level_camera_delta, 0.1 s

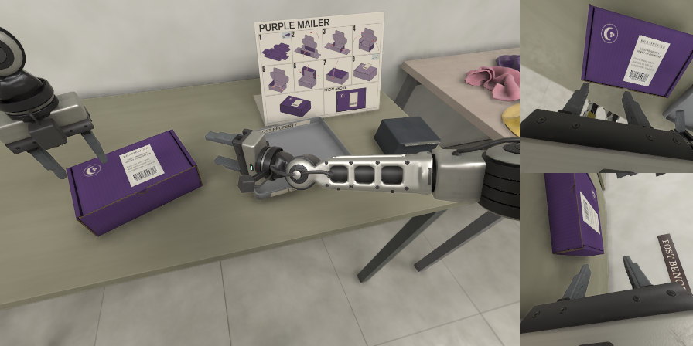R -97 379 391, -87 17 47, -15 -99 8, 60. L -333 331 303, 0 100 0, 83 0 55, 60. Base. Head 0 50. Camera 516, 0 76 65, 100 0 0

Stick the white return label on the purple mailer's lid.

R500500500 L477484479500500500500 B500500500
